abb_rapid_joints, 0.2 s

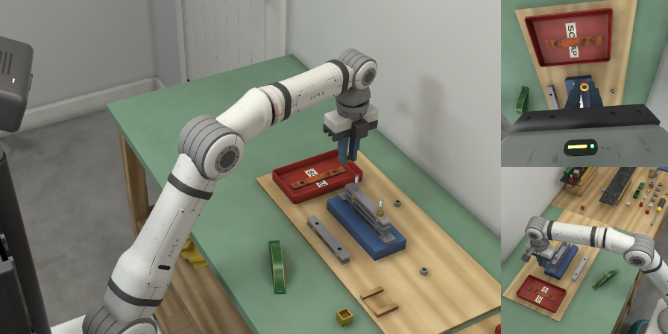R joints -12 31 62 0 87 102, 654 131 125, 0 0 -100, 100 1 0, 16. Torso joints 294. Base. Camera -149 -980 1154, 36 70 -62, 89 -46 -1
MoveAbsJ [-12.4,30.7,62.1,0.1,87.2,101.8], vmax, fine, tool0;
g_MoveTo 15.7;
Set_torso [293.9];
Set_base [0.0,0.0,0.0];

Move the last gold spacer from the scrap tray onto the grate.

MoveAbsJ [-9.9,28.7,62.3,0.0,89.2,99.4], vmax, fine, tool0;
g_MoveTo 0.0;
Set_base [-0.1,0.0,0.0];
